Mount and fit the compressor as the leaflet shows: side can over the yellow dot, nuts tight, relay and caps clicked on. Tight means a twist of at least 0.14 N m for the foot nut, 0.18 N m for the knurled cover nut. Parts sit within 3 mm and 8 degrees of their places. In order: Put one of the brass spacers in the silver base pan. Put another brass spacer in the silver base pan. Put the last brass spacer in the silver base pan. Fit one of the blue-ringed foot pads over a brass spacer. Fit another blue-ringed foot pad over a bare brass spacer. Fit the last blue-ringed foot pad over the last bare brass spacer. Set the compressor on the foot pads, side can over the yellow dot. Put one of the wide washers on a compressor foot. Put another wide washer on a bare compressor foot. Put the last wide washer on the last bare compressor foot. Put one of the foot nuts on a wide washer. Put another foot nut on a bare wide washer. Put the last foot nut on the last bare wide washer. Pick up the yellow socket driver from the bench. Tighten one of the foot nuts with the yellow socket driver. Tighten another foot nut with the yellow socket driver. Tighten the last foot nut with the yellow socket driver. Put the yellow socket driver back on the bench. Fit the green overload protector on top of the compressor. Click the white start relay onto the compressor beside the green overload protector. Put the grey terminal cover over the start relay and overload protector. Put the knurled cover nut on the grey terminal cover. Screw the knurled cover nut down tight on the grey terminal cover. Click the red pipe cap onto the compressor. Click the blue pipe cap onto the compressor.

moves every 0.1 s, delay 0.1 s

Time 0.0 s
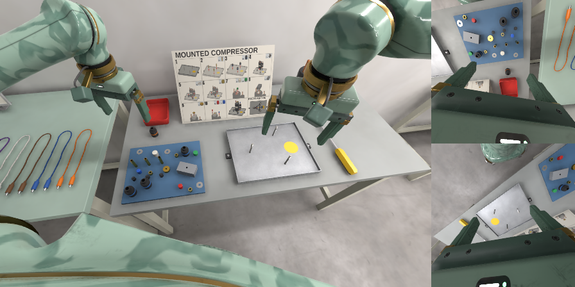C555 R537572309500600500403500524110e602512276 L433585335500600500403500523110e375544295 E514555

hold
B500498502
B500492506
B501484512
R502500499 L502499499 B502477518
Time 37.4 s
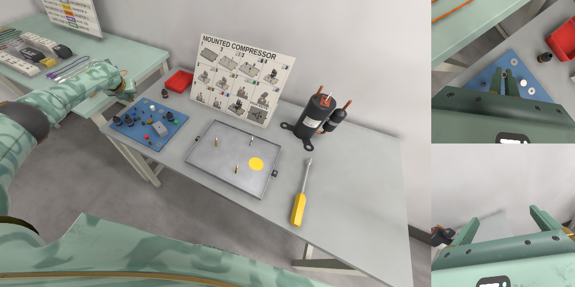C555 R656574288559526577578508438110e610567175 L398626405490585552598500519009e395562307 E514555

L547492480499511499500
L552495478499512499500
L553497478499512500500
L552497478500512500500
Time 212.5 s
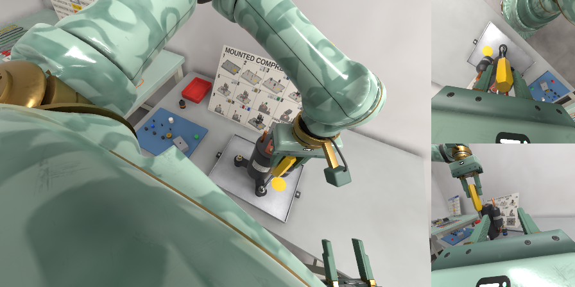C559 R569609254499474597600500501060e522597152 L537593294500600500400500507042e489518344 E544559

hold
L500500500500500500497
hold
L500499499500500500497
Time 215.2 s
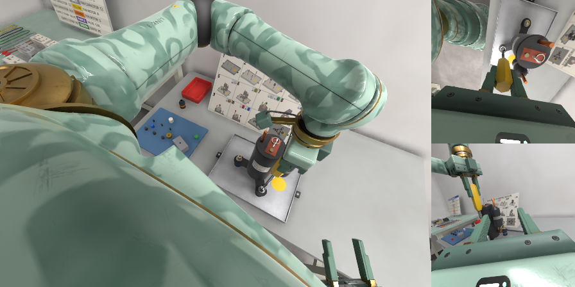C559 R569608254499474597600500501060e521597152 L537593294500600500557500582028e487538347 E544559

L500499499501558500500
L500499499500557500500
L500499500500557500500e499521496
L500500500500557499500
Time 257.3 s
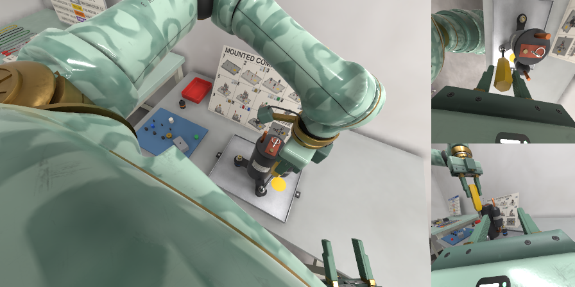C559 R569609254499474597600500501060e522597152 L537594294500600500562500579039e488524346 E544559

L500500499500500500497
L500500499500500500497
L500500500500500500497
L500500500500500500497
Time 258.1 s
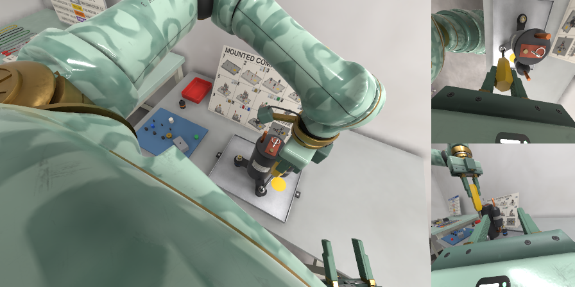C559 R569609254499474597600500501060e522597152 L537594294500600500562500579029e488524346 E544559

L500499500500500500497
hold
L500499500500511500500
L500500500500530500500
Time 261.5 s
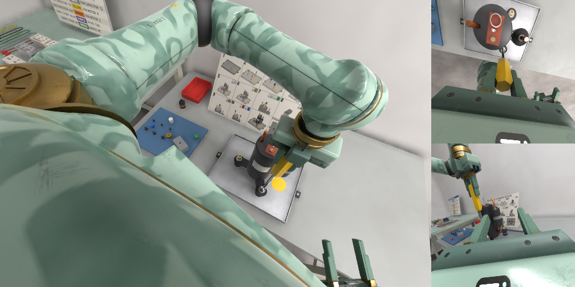C559 R569608254499474597600500501060e521597152 L537593294500600500588500452028e487537346 E544559

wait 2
L500493500
L500485500
L500481500
L499483499
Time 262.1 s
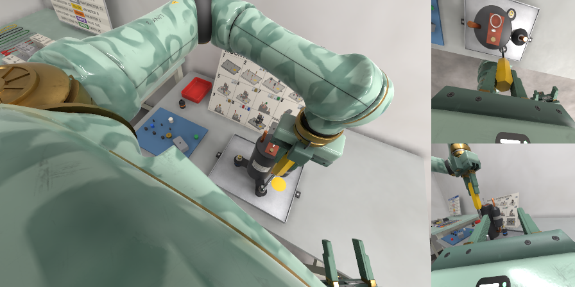C559 R569608254499474597600500501060e521597152 L537590294500600500588500452028e487535346 E544559

L499488500
hold
hold
hold
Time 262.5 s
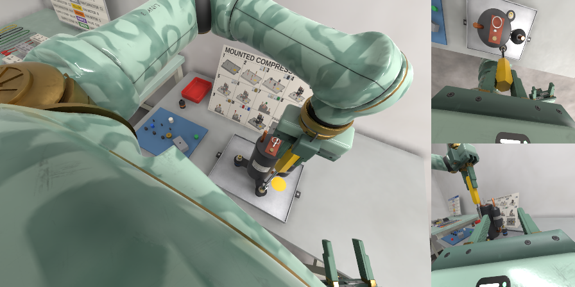C559 R569608254499474597600500501060e521597152 L537585294500600500588500452028e487531347 E544559

L496488498499498500500
L493478497499495501500
L491480498499490502500
L491489500498485503500
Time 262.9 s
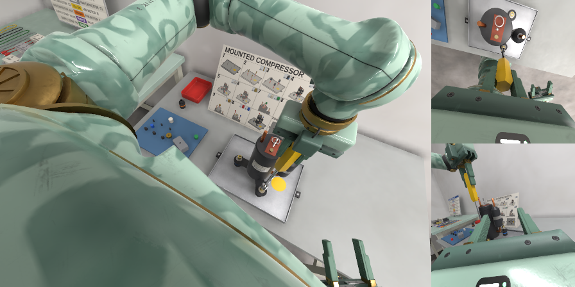C559 R569608254499474597600500501060e521597152 L535581294500600499589500455028e486527347 E544559

L490497504498483503500
L489501508500482504500
L486503511502483505500
L484502514503483506500
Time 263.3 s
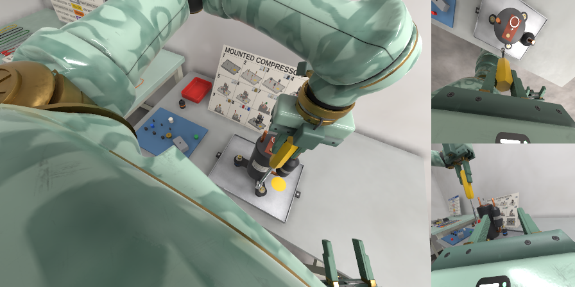C559 R569608254499474597600500501060e521597152 L531579295496600497597504477028e483522348 E544559

L482502518503483506500
L482502522503483506500
L484502525502483503500
L487503527502483499500e470504509
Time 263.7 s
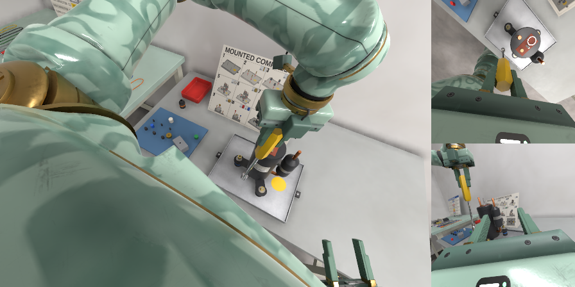C559 R569608254499474597600500501060e521597152 L524580302488599499599512501028e476519350 E544559

L491504528502484495500
L494504528501485492500
L498507525501486492500
L499510519502488494500
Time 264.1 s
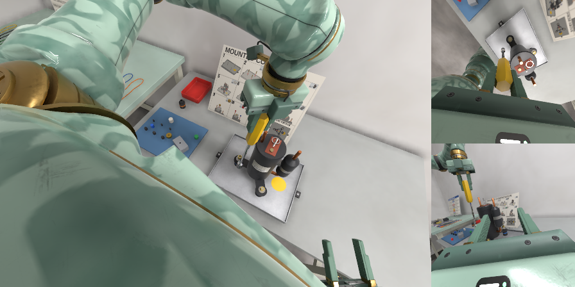C559 R569608254499474597600500501060e521597152 L520582314494600499597506525028e462521353 E544559

L500507510502493496500
L500502503
hold
hold
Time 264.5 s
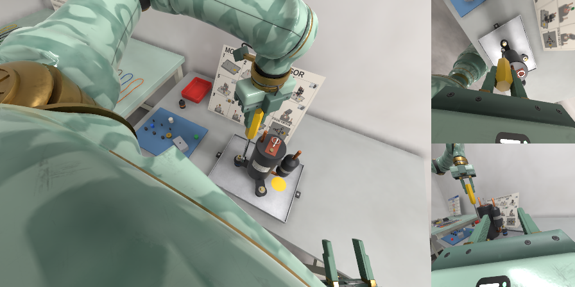C559 R569608254499474597600500501060e521597152 L520585320500600500593500536028e456524354 E544559

L499501505
L497502511
L496502513499501501500
L496502512
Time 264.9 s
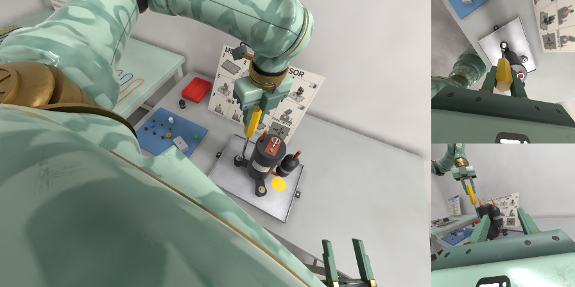C559 R569608254499474597600500501060e521597152 L519586322500600500593500536028e455525355 E544559

L498502507
L499502502501500500500
L500503500
L500503500
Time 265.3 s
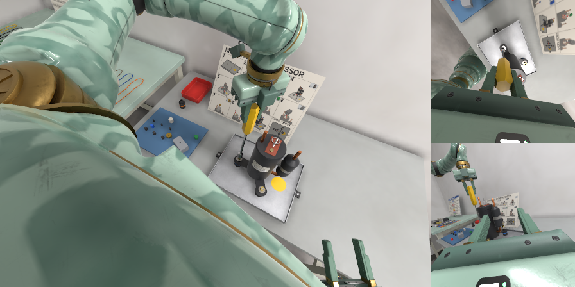C559 R569608254499474597600500501060e521597152 L518587325499600500594501535028e453526355 E544559

L500504500
L500504499
L500503499
hold
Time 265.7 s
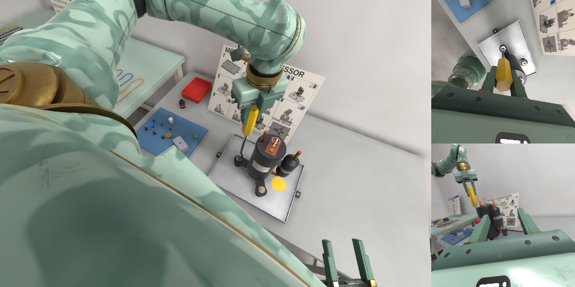C559 R569608254499474597600500501060e521597152 L518589325500600500594500535028e453528355 E544559

L500499500499500500500
hold
hold
hold
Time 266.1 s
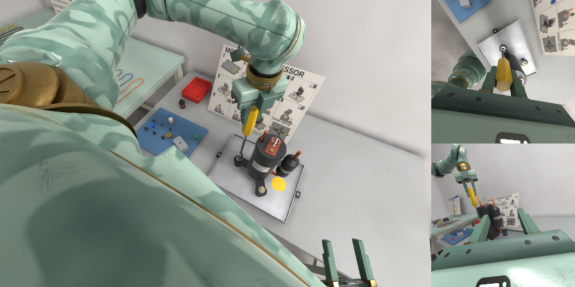C559 R569608254499474597600500501060e521597152 L518589325499600500594501535028e453528355 E544559

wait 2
L499499498
hold
L500499499
hold
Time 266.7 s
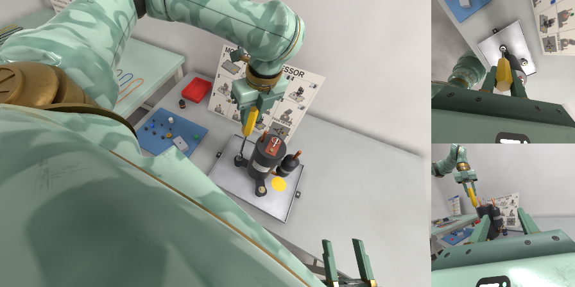C559 R569608254499474597600500501060e521597152 L518589325500600500594500535028e453528355 E544559

hold
L500503499499500500506
L500507499
L500508498
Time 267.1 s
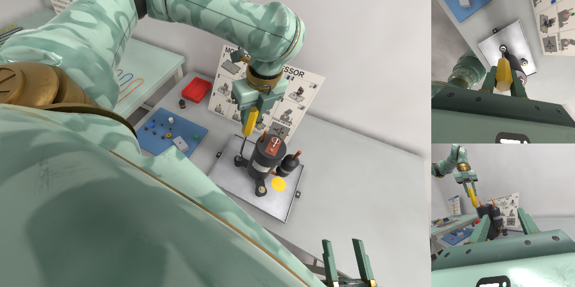C559 R569608254499474597600500501060e521597152 L518590325500600500594500535028e453528355 E544559

L500506497499503500500
L500503497499521500500
L500501498499540500500
L500500499499550500500
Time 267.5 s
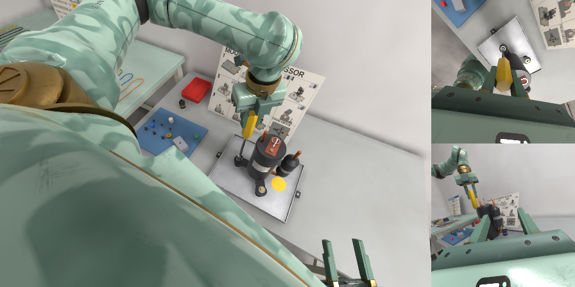C559 R569608254499474597600500501060e521597152 L519593324500600500599500515028e454531355 E544559

L500500500499552500500
L500500500499551499500
L500500500499551499500
L500499499499552499500
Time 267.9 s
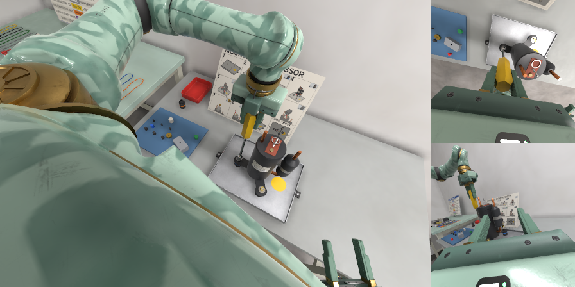C559 R569608254499474597600500501060e521597152 L518593324499600500583501444028e454535355 E544559

L500499499499552499500
L500499499499552499500
L501499499499552499500
L501499499499552499500
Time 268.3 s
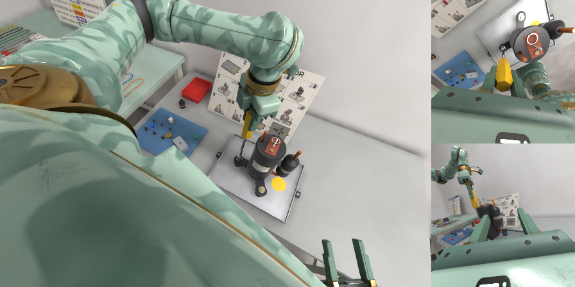C559 R569608254499474597600500501060e521597152 L518593324499600500522500402028e453540355 E544559

L501499499498551498500
L500499499498552499500
L500499499499552499500
L500499498499551499500
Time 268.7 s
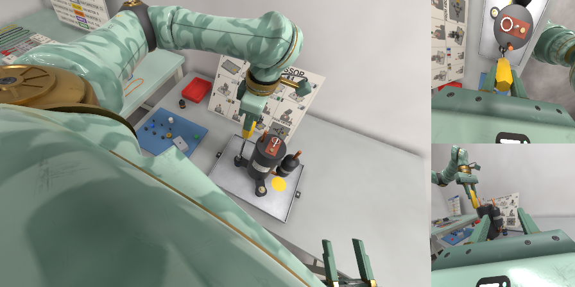C559 R569608254499474597600500501060e521597152 L518593324499600500449500414028e453545354 E544559

L500499499499548500500
L500499499499531500500
L500499499499512500500
L500499499
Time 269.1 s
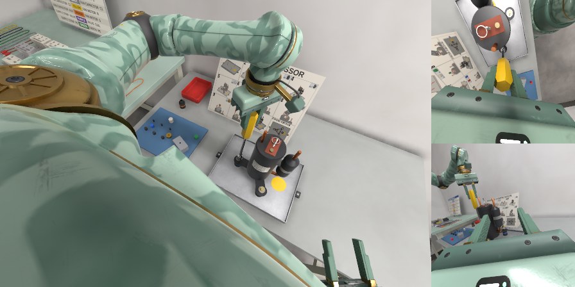C559 R569608254499474597600500501060e521597152 L518593324500600500412499453028e453549353 E544559

hold
L500500499500500500518
hold
hold
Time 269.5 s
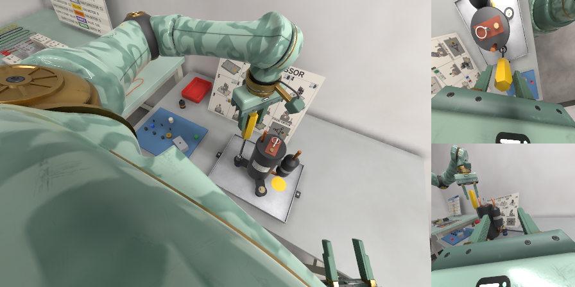C559 R569608254499474597600500501060e521597152 L519593324499600500411500454046e454549353 E544559

hold
L500500501500496500500
L500500500500477500500
L500499500500457500500
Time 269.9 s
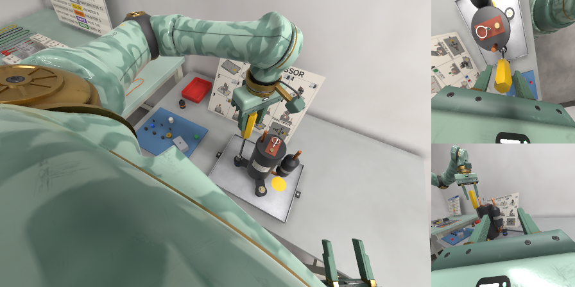C559 R569608254499474597600500501060e521597152 L519593324499600500414500449046e454549353 E544559

L500499500500447500500
L500499500500445500500
L499500499500445500500
L499500499500445500500
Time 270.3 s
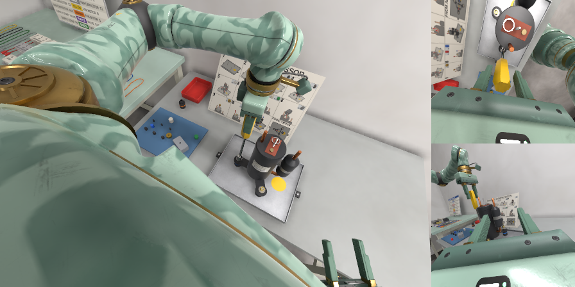C559 R569608254499474597600500501060e521597152 L519593324499600500473499404046e453544354 E544559

L500499500500445500500
L500499500500444500500
L500500500500444500500e499490501
L499500500501445500500
